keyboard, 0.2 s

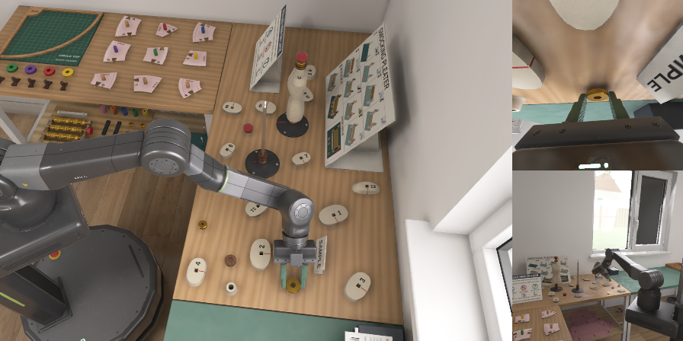R 114 1074 327, 0 77 -64, 100 0 0, 41. Base. Camera 1096, 1 84 54, 100 -1 0

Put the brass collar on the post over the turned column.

> a4 r29 w11 x12
